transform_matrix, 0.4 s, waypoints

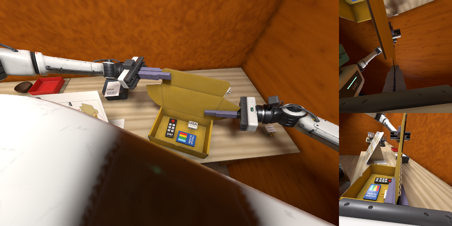R 446 -12 939, -10 93 -34, 99 11 0, 3. L 423 164 1088, 9 -98 17, 99 11 8, 2. Base. Head 24 57. Camera 134 29 1343, 49 22 -84, 41 -91 0
right matrix: -0.035 0.994 -0.103 0.446 0.338 0.109 0.935 -0.012 0.941 -0.002 -0.340 0.939; gripper: 0.003
left matrix: 0.097 0.991 0.093 0.423 -0.165 0.109 -0.980 0.164 -0.981 0.080 0.174 1.088; gripper: 0.002
base: 0.000 0.000 0.000
head: 0.421 1.000

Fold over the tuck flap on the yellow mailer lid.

right matrix: -0.037 0.994 -0.100 0.446 0.334 0.106 0.936 -0.012 0.942 0.001 -0.336 0.939; gripper: 0.000
left matrix: 0.464 0.885 0.037 0.407 -0.122 0.105 -0.987 0.163 -0.877 0.453 0.157 1.082; gripper: 0.000
base: -0.001 0.000 0.000
